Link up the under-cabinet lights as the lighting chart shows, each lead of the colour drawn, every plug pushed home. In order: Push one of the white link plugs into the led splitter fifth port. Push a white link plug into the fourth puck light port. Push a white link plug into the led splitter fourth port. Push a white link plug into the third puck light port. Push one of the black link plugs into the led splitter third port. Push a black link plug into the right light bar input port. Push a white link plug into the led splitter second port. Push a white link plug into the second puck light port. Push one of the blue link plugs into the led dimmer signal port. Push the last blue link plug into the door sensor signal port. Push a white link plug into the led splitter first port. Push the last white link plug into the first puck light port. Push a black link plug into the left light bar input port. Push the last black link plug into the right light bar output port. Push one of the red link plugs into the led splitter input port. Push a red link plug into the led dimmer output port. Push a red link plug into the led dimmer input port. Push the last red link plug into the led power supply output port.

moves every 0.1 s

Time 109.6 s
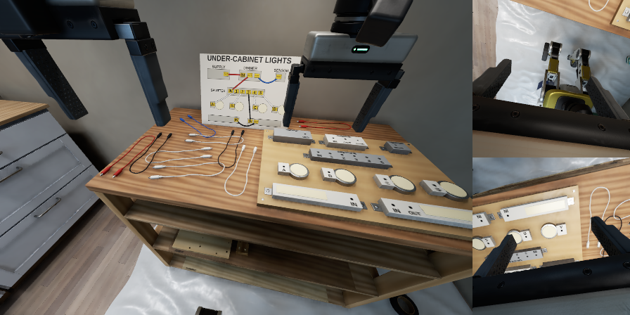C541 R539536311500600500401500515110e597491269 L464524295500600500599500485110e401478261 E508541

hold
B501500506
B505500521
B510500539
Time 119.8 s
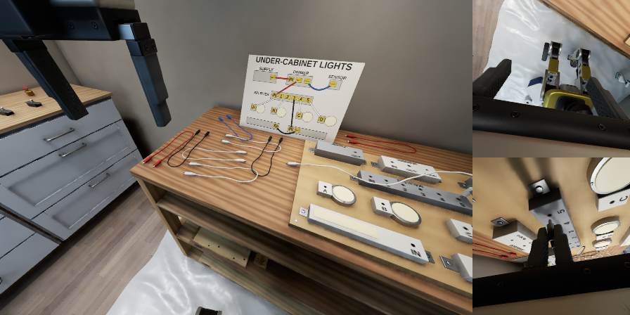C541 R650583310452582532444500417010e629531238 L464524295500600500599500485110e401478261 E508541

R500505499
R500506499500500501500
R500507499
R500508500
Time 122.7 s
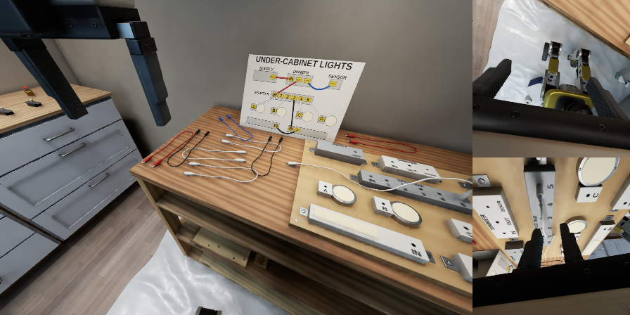C541 R643569309457590505489501401026e626523246 L464524295500600500599500485110e401478261 E508541

R465501514500465487500
R465503516502465487500
R465503517504465488500
R465503517506465489500
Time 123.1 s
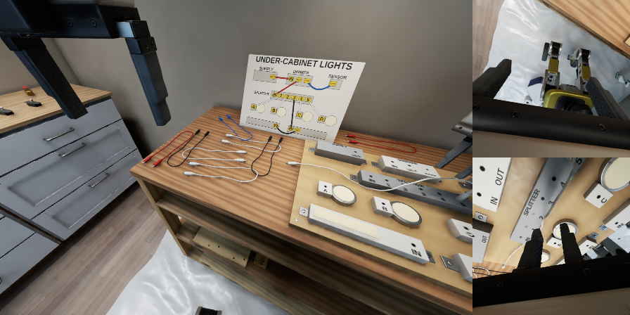C541 R628570315477597490540500408026e624520251 L464524295500600500599500485110e401478261 E508541

R465504518507465489500
R465505518508465490500
R464505519509465491500e495494508
R464505520511465493500e495493508
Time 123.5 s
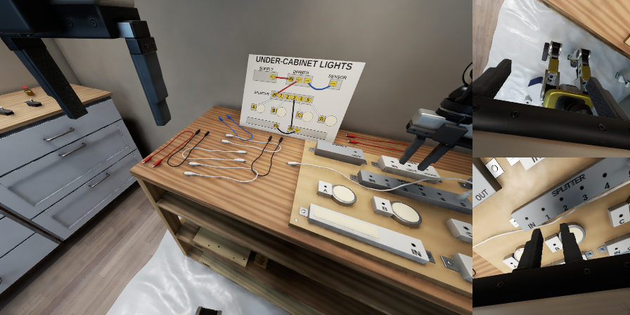C541 R612572323497600495581499441026e622518254 L464524295500600500599500485110e401478261 E508541

R463504521512465495500e496497506
R462505521512465496500
R461506521513465498500
R461506521513465500500
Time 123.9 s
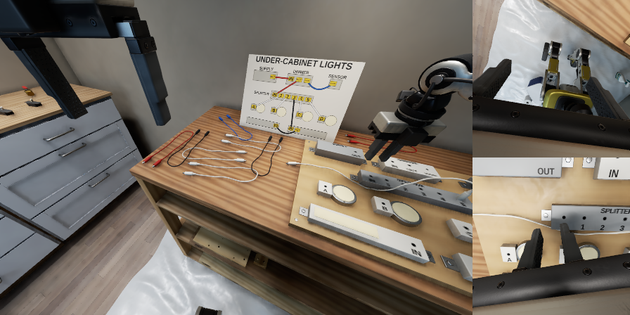C541 R596574332502599513600500490026e620517257 L464524295500600500599500485110e401478261 E508541

R460506521513465501500
R459507520513465503500
R458507519513465505500
R459508519512465506500
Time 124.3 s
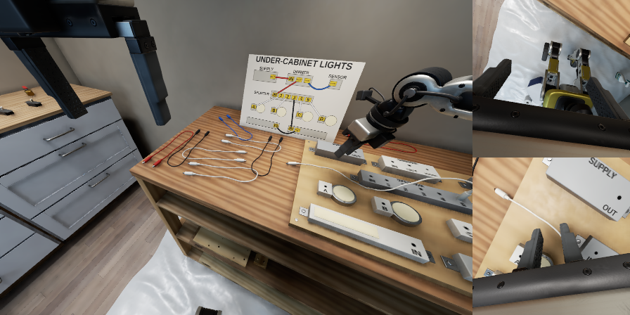C541 R578576341487595529591500542026e619521261 L464524295500600500599500485110e401478261 E508541

R459510518511465507500e493511513
R461513516510466509500
R464515513509468510500
R472518510506474508500
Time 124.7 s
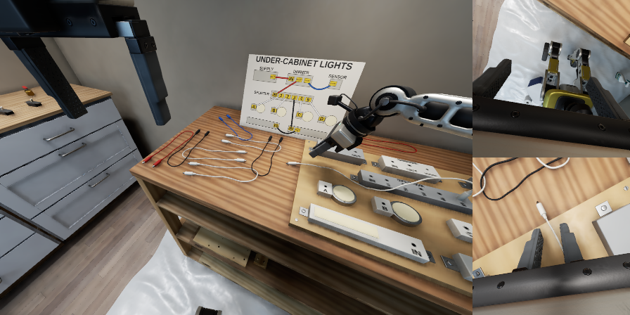C541 R561582348460587529559500580026e615528267 L464524295500600500599500485110e401478261 E508541

R480519507504481506500
R489516504502489504500
R496511501501495502500
R500505500
